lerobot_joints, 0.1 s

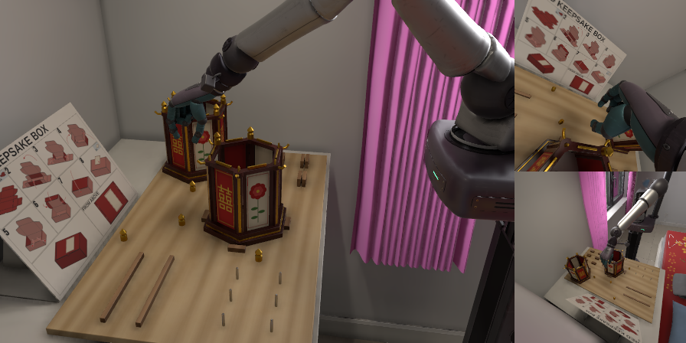R joints -25 51 -47 92 88 24 -61, 679 -64 243, 10 -1 -100, 98 -19 10, 18, tips 15 24 124, 15 70 125, 7 43 74, -10 41 66, -21 39 59. Torso joints 831. Base. Camera 382 906 696, 12 -87 -48, -99 -13 0
{"j1.pos": -25.4, "j2.pos": 50.6, "j3.pos": -47.4, "j4.pos": 91.7, "j5.pos": 87.8, "j6.pos": 24.0, "j7.pos": -60.9, "grip.pos": 18, "thumb_x.pos": 14.9, "thumb_y.pos": 24.0, "thumb_z.pos": 123.7, "index_x.pos": 14.9, "index_y.pos": 69.8, "index_z.pos": 125.1, "middle_x.pos": 6.6, "middle_y.pos": 43.5, "middle_z.pos": 74.0, "ring_x.pos": -9.6, "ring_y.pos": 40.6, "ring_z.pos": 66.0, "little_x.pos": -21.2, "little_y.pos": 39.0, "little_z.pos": 59.2, "t1.pos": 830.8, "forward.pos": 0.0, "left.pos": 0.0, "turn_left.pos": 0.0}

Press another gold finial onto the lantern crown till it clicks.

{"j1.pos": -33.0, "j2.pos": 67.7, "j3.pos": -57.2, "j4.pos": 76.5, "j5.pos": 74.2, "j6.pos": 25.3, "j7.pos": -21.5, "grip.pos": 18, "thumb_x.pos": 15.0, "thumb_y.pos": 24.1, "thumb_z.pos": 123.7, "index_x.pos": 15.0, "index_y.pos": 70.2, "index_z.pos": 125.5, "middle_x.pos": 6.6, "middle_y.pos": 43.6, "middle_z.pos": 74.3, "ring_x.pos": -9.7, "ring_y.pos": 40.3, "ring_z.pos": 65.8, "little_x.pos": -21.0, "little_y.pos": 39.6, "little_z.pos": 58.6, "t1.pos": 829.6, "forward.pos": 0.1, "left.pos": 0.0, "turn_left.pos": 0.0}
